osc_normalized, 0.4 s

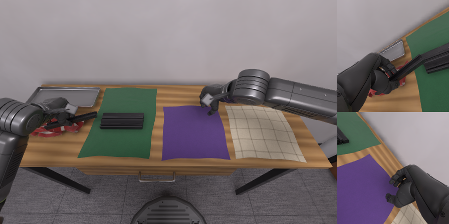R 448 -147 933, 0 0 -100, 94 33 0, 27, tips 15 25 124, 21 68 125, 4 68 125, -13 68 121, -28 71 109. L 406 365 922, 9 7 -99, -96 -25 -11, 19, tips 15 -29 125, 21 -63 125, 4 -63 126, -13 -59 121, -28 -59 109. Base. Head 0 50. Camera 87 1 1377, 61 0 -79, 0 -100 0

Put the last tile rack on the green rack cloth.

[0.000, 0.000, 0.000, 0.000, 0.000, 0.000, 0.43, 0.000, 0.000, 0.000, 0.000, 0.000, 0.000, 0.000, 0.000, 0.000, 0.000, 0.000, 0.000, 0.000, 0.000, 0.000, 0.082, -0.403, -0.063, 0.097, -0.165, -0.245, 0.91, 0.000, 0.000, 0.000, 0.000, 0.000, 0.000, 0.000, 0.000, 0.000, 0.000, 0.000, 0.000, 0.000, 0.000, 0.000, 0.000, 0.000, 0.000, 0.000, 0.000]
